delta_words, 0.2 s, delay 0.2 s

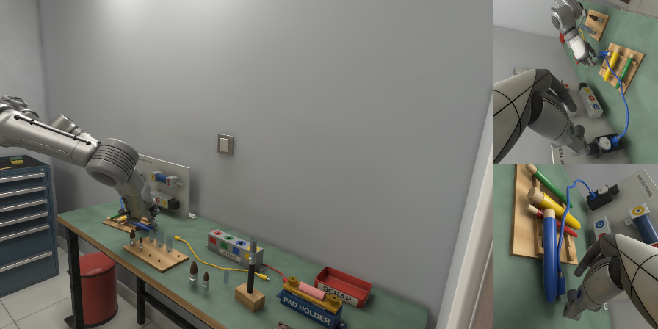R -365 541 1163, 34 91 25, -40 -10 91, 13, tips 16 30 122, 18 71 124, 7 47 80, -11 44 71. L -660 323 1335, 37 77 52, -82 0 58, 13, tips 16 -29 122, 18 -71 123, 7 -47 80, -10 -44 71. Base. Camera 567, 1 22 98, 100 -6 0

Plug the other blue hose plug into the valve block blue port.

R right 11 down 7 near 15 tipnear 2 cw 17 tipright 2 open 1t500500500i500500500m500500500r500500500 L right 0 open 1t500500500i500500500m500499500r500500499 B500500500
